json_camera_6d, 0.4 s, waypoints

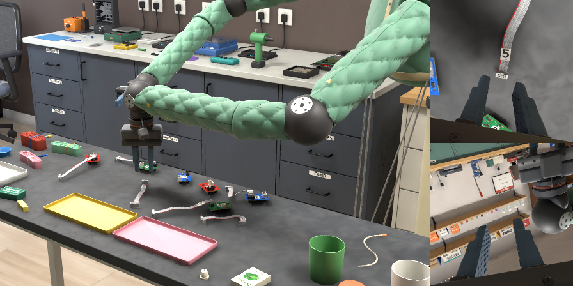R -274 -120 1891, -21 33 -92, 98 6 -20, 29. L -202 68 1784, 2 93 37, -100 0 6, 29. Camera 1521, 0 -94 -34
{"right": {"position": [-0.274, -0.120, 1.891], "rotation": [0.007, 0.943, 0.332, 0.979, 0.062, -0.196], "gripper": 0.029}, "left": {"position": [-0.202, 0.068, 1.784], "rotation": [-0.053, 0.373, -0.926, -0.998, -0.004, 0.055], "gripper": 0.029}}

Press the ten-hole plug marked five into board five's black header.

{"right": {"position": [-0.273, -0.120, 1.889], "rotation": [0.008, 0.943, 0.333, 0.978, 0.061, -0.198], "gripper": 0.029}, "left": {"position": [-0.201, 0.068, 1.782], "rotation": [-0.053, 0.372, -0.927, -0.998, -0.004, 0.056], "gripper": 0.029}}
